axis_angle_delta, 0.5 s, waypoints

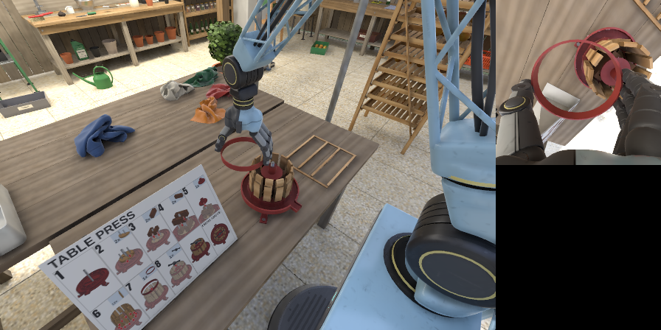R 610 -81 233, -1 -2 -100, -89 -46 2, 152, tips 0 -94 175, 30 81 178, 0 86 177, -30 81 178. Camera 219 372 744, 46 -55 -70, -76 -65 2

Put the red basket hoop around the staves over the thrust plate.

position: -8.6 -5.2 -1.1; rotation: 0.23 0.78 -0.59 0.7; gripper: 14.1; thumb: 0.0 1.6 0.6; index: 0.0 -0.8 0.2; middle: 0.0 -1.1 0.3; ring: 0.0 -0.8 0.2
